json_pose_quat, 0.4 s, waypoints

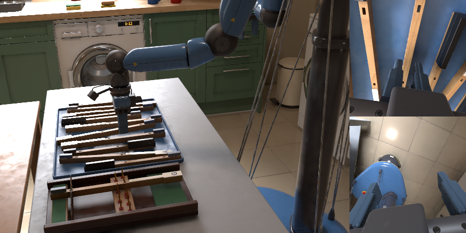R 221 -519 175, 0 0 -100, -48 -88 0, 94. L 502 318 55, 0 0 -100, -51 86 0, 19. Base. Camera -27 1421 658, 28 -86 -42, -96 -29 -2
{"right": {"position": [0.221, -0.519, 0.175], "rotation": [0.001, -0.969, 0.245, 0.000], "gripper": 0.094}, "left": {"position": [0.502, 0.318, 0.055], "rotation": [0.000, -0.266, 0.964, 0.002], "gripper": 0.019}, "base": [0.000, 0.000, 0.000]}

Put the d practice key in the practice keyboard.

{"left": {"position": [0.503, 0.318, 0.028], "rotation": [0.001, -0.264, 0.964, -0.001]}}
